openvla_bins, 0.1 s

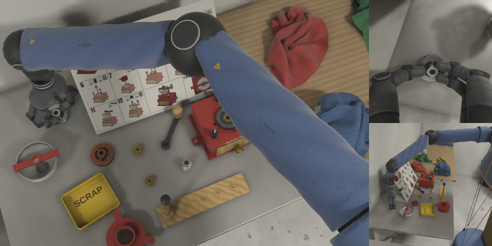R -380 -29 1323, -5 45 89, -70 62 -35, 21, tips 0 -23 158, 15 21 160, -15 22 160. Base. Camera 1213, -1 -40 -92

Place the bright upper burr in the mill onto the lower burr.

128 128 128 128 128 128 25 128 128 128 128 127 128 128 129 128 128 128 128
